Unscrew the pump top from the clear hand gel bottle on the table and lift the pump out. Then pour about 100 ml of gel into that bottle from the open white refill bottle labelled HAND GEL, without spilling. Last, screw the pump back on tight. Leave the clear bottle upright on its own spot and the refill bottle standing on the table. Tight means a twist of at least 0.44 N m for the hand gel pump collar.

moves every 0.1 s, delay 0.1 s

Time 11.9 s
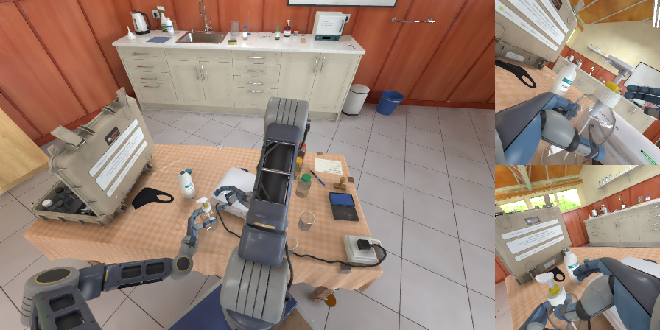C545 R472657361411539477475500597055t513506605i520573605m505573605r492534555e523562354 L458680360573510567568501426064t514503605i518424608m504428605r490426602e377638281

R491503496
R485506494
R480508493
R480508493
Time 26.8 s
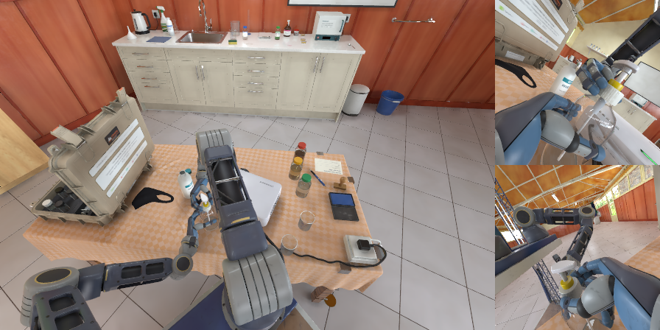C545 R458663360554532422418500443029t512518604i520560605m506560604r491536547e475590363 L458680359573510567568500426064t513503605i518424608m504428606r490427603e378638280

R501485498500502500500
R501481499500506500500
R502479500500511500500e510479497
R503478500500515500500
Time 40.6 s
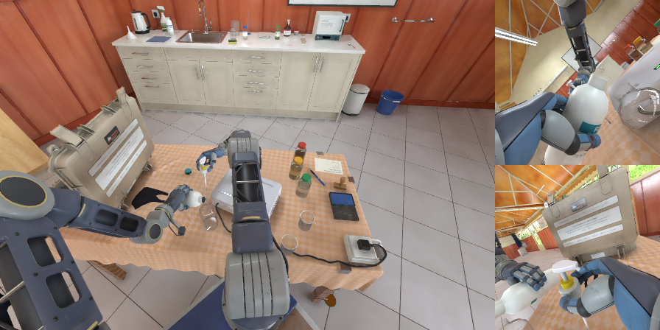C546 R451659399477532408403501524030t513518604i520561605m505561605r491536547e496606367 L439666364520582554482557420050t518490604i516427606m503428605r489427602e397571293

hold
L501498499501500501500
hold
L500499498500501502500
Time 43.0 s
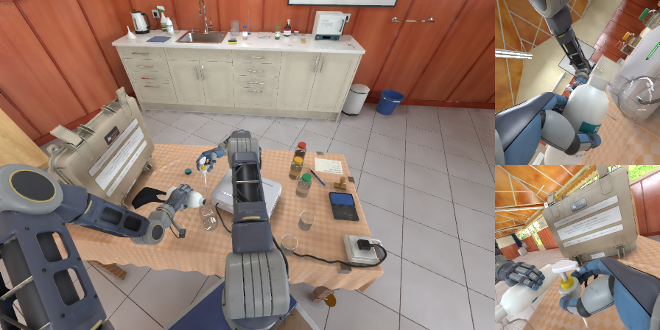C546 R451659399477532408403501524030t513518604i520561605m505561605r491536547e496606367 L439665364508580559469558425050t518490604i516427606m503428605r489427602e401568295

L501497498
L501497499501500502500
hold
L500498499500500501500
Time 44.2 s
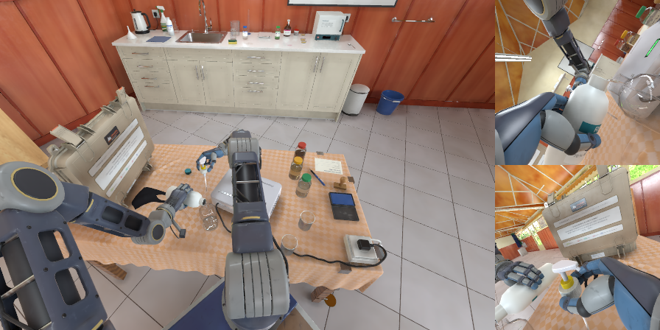C546 R451659399477532408403501524030t513518604i520561605m505561605r491536547e496606367 L439664364504580560467558425050t518490604i516427606m503428605r489427602e403567295

hold
hold
hold
hold
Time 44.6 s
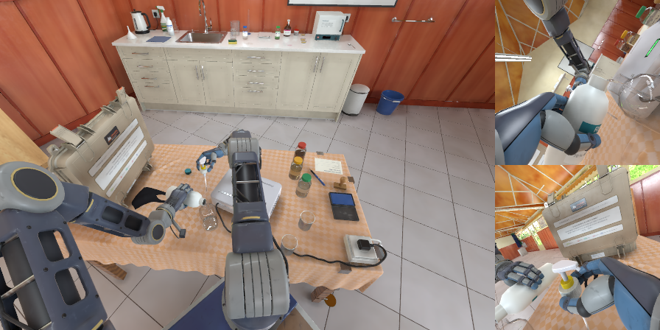C546 R451659399477532408403501524030t513518604i520561605m505561605r491536547e496606367 L439664364504580560467558425050t518490604i516427606m503428605r489427602e403567295

hold
hold
hold
hold
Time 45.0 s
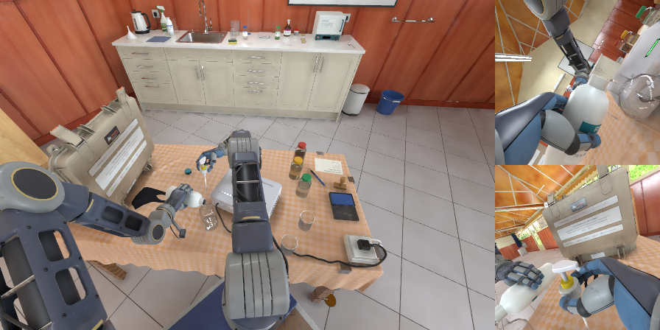C546 R451659399477532408403501524030t513518604i520561605m505561605r491536547e496606367 L439664364504580560467558425050t518490604i516427606m503428605r489427602e403567295

hold
L500498499501500501500
L501497499501500502500
hold
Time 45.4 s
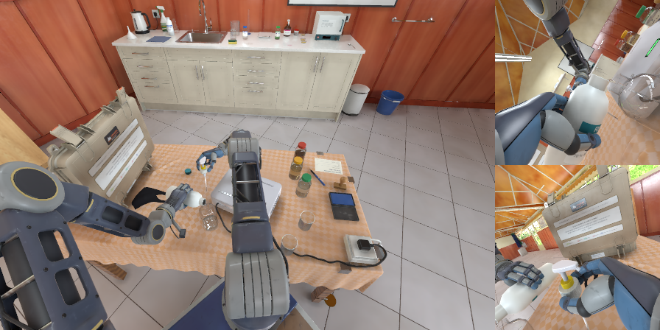C546 R451659399477532408403501524030t513518604i520561605m505561605r491536547e496606367 L439664364504580560467558425050t518490604i516427606m503428605r489427602e403567295

L500498499500500501500
L500498498501500502500
hold
L500497499500500501500
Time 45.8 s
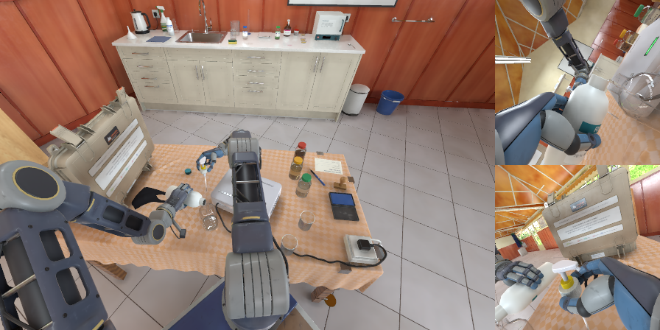C546 R451659399477532408403501524030t513518604i520561605m505561605r491536547e496606367 L439664364502579561465557426050t518490604i516427606m503428605r489427602e403567296

L500497499500500501500
L501498499501500502500
L501498499
hold
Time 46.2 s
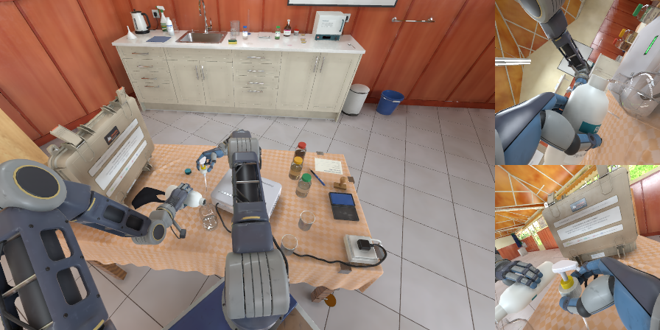C546 R451659399477532408403501524030t513518604i520561605m505561605r491536547e496606367 L439664364500579561464557426050t518490604i516427606m503428605r489427602e404566296

L501498498500500501500
L501498498501500502500
hold
L500498499500500501500
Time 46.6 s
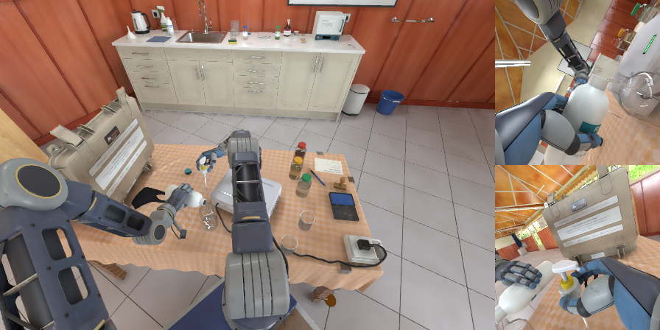C546 R451659399477532408403501524030t513518604i520561605m505561605r491536547e496606367 L439663364499579562463557427050t518490604i516427606m503428605r489427602e405566296

hold
hold
hold
L501498499
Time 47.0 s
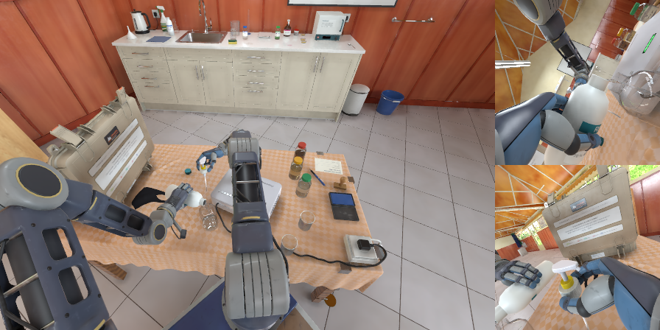C546 R451659399477532408403501524030t513518604i520561605m505561605r491536547e496606367 L439663364498579562463557427050t518490604i516427606m503428605r489427602e405565296

hold
hold
hold
hold
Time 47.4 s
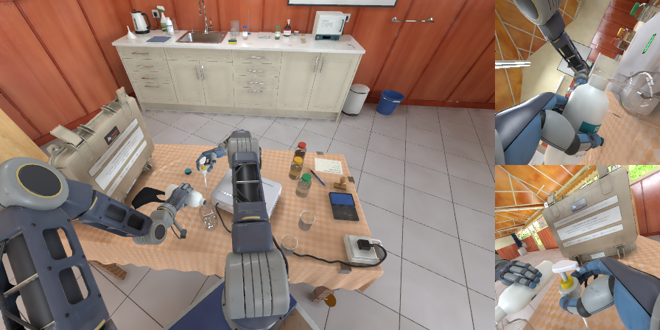C546 R451659399477532408403501524030t513518604i520561605m505561605r491536547e496606367 L439663364498579562463557427050t518490604i516427606m503428605r489427602e405565296

hold
hold
hold
hold
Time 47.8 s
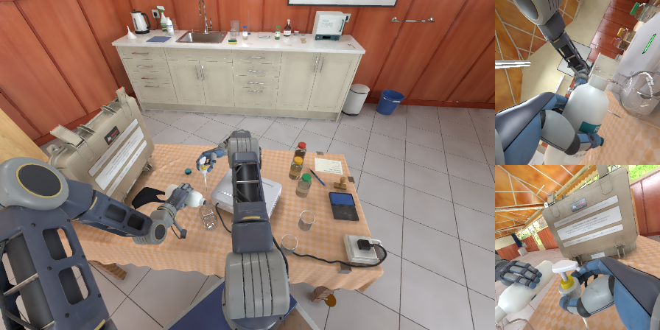C546 R451659399477532408403501524030t513518604i520561605m505561605r491536547e496606367 L439663364498579562463557427050t518490604i516427606m503428605r489427602e405565296

hold
hold
hold
hold
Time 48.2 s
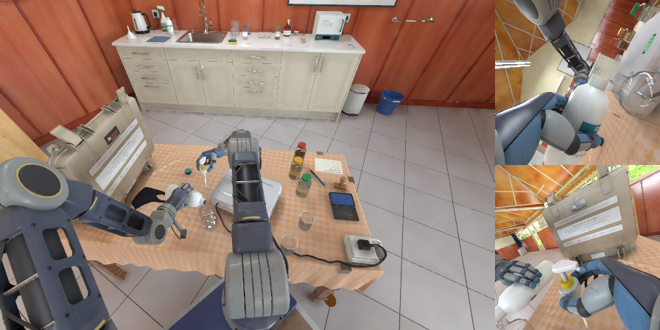C546 R451659399477532408403501524030t513518604i520561605m505561605r491536547e496606367 L439663364498579562463557427050t518490604i516427606m503428605r489427602e405565296

hold
L500498499501500501500
hold
L500498499500501501500
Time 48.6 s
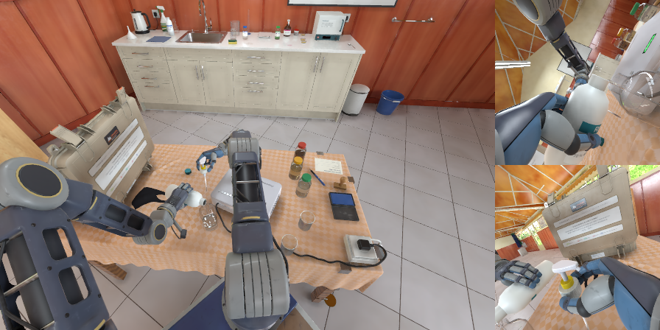C546 R451659399477532408403501524030t513518604i520561605m505561605r491536547e496606367 L439663364498578562462557427050t518490604i516427606m503428605r489427602e405565296

L500498499500501501500
L500497499
L500497498501500501500
L500498498501500502500
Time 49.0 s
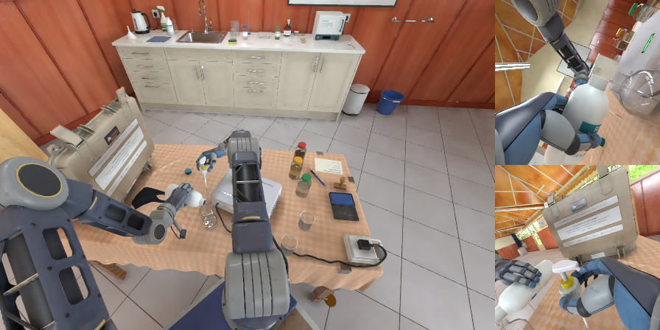C546 R451659399477532408403501524030t513518604i520561605m505561605r491536547e496606367 L439663364497578562461557427050t518490604i516427606m503428605r489427602e405565296

L500498499
L501498499500501501500
L500498499500501501500
L500498499
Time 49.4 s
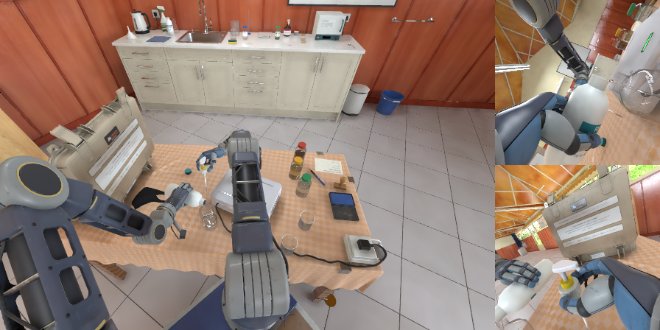C546 R451659399477532408403501524030t513518604i520561605m505561605r491536547e496606367 L439662364496578563459556428050t518490604i516427606m503428605r489427602e406564296

L500497499501500501500
L500497499501500502500
hold
L501498499500501501500
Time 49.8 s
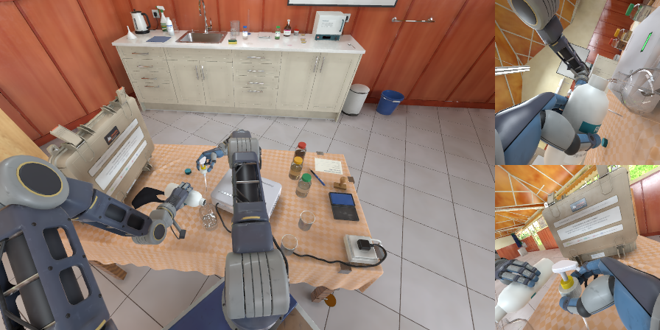C546 R451659399477532408403501524030t513518604i520561605m505561605r491536547e496606367 L439662364495577563458556429050t518490604i516427606m503428605r489427602e406564296

hold
hold
hold
hold
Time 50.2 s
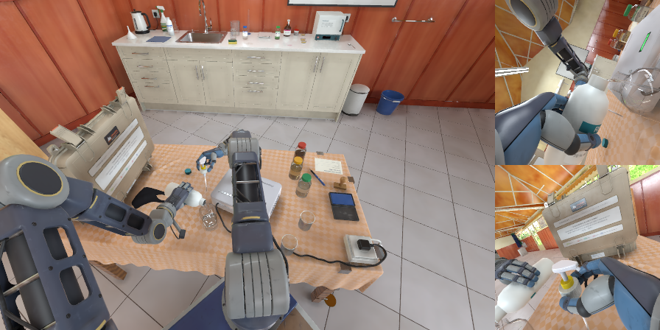C546 R451659399477532408403501524030t513518604i520561605m505561605r491536547e496606367 L439662364495577563457555429050t518490604i516427606m503428605r489427602e407564296

hold
hold
hold
L500499499
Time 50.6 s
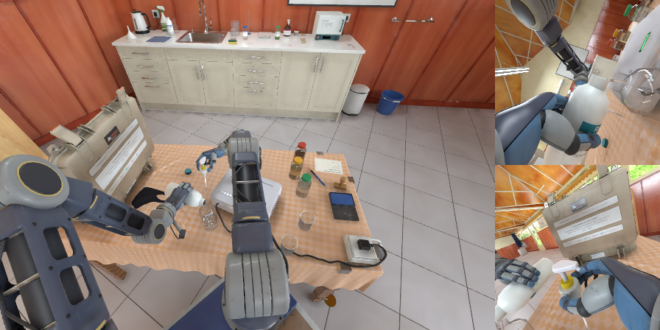C546 R451659399477532408403501524030t513518604i520561605m505561605r491536547e496606367 L439662364495577563457555429050t518490604i516427606m503428605r489427602e407564296

L499501499499500497500
L499504499498500493500
L499507499496500488500
L499508499495500484500
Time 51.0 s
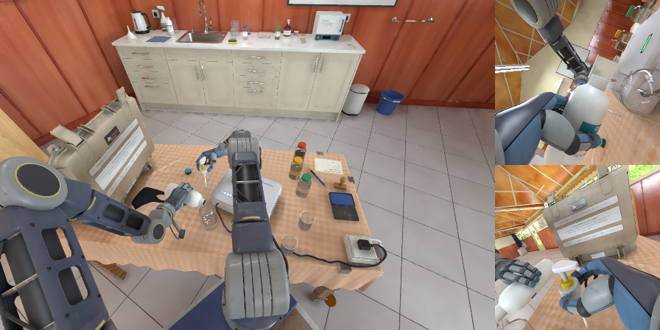C546 R451659399477532408403501524030t513518604i520561605m505561605r491536547e496606367 L439663364499578562460557428050t518490604i516427606m503428605r489427602e405565295

L499508499494500483500
L499508499494500483500
L501507499495500483500
L502507499495500484500
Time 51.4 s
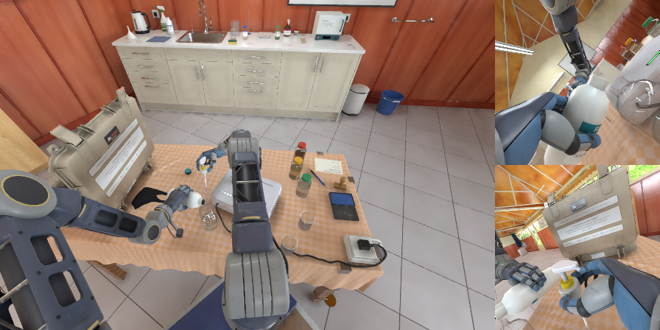C546 R451659399477532408403501524030t513518604i520561605m505561605r491536547e496606367 L439667364519581555475558423050t518490604i516427606m503428605r489427602e397572293

L502505499496500487500
L501502498497500491500
L501500498498500495500
hold
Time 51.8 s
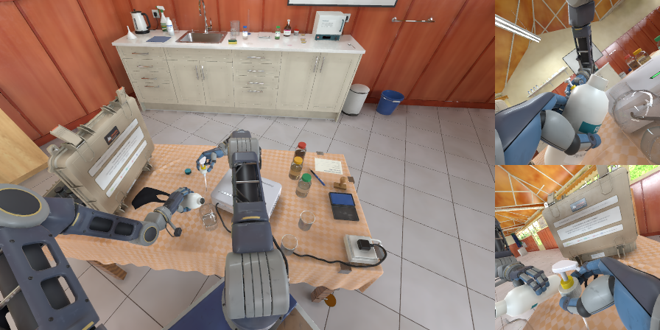C546 R451659399477532408403501524030t513518604i520561605m505561605r491536547e496606367 L440670364535579550487557419050t518490604i516427606m503428605r489427602e391578291

hold
hold
hold
hold
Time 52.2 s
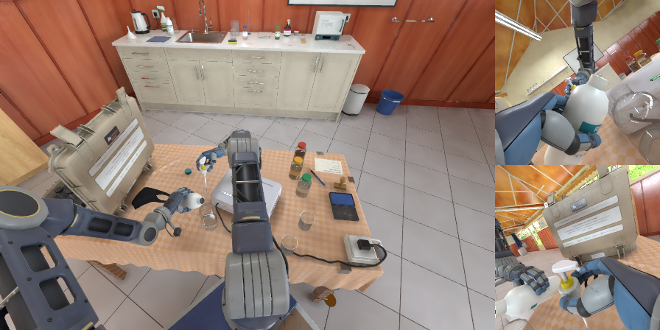C546 R451659399477532408403501524030t513518604i520561605m505561605r491536547e496606367 L440670363537579550488557419050t518490604i516427606m503428605r489427602e390578291

L501500499
hold
hold
hold
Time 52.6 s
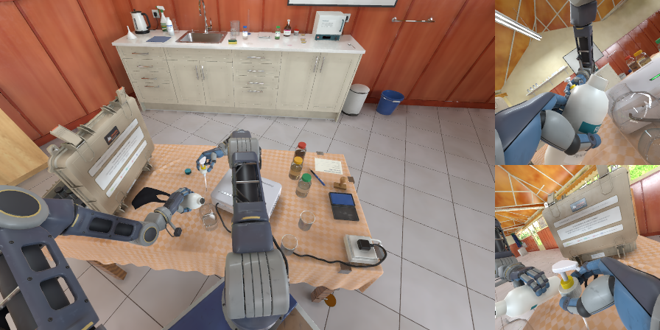C546 R451659399477532408403501524030t513518604i520561605m505561605r491536547e496606367 L440670363537579550488557419050t518490604i516427606m503428605r489427602e391578291

hold
hold
hold
hold
